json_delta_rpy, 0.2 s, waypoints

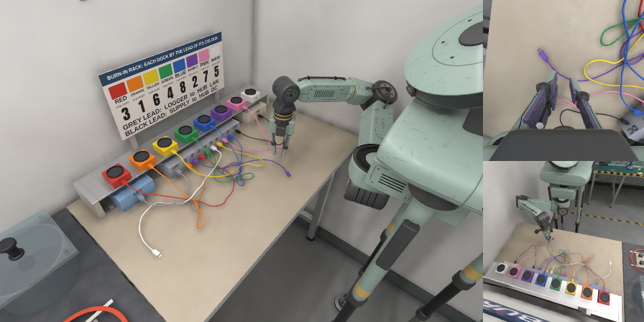R 555 -35 933, 0 0 -100, 88 48 0, 22. Base. Camera 150 638 1582, 49 -56 -67, -76 -66 -1

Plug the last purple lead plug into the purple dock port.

{"arm": {"position": {"x": -14.1, "y": 1.0, "z": -10.0}, "rotation": {"roll": 0.2, "pitch": 0.1, "yaw": 8.9}}, "base": {"forward": 0.1, "left": 0.3, "turn_left": 0.0}}
